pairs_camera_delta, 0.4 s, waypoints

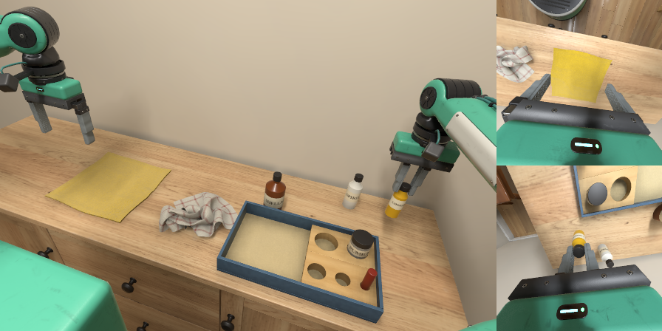R 349 49 636, -7 81 58, -95 -24 22, 21. L -405 -74 635, -7 81 58, -95 -23 22, 110. Base. Camera 561, 7 -81 -58

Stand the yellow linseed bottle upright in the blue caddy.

R: position x=-104 y=+44 z=-95 rotation rx=-0.2 ry=-0.1 rz=+0.1 grip=-4 | L: position x=+0 y=+0 z=+0 rotation rx=+0.1 ry=+0.0 rz=+0.0
